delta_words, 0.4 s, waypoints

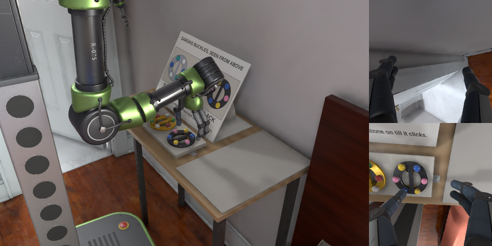R 16 658 984, 1 100 0, 68 0 -73, 88, tips 0 -58 144, 12 47 146, -12 47 145. L -302 490 1813, 9 66 75, 16 73 -66, 126, tips 0 75 145, 12 -74 147, -12 -74 147. Base. Camera 749, 0 54 84, 100 1 0

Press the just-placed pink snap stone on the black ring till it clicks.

R right 8 up 51 near 33 cw 12 open 38t500482501i500525501m500524502 L right 0 tipaway 0 B500500500
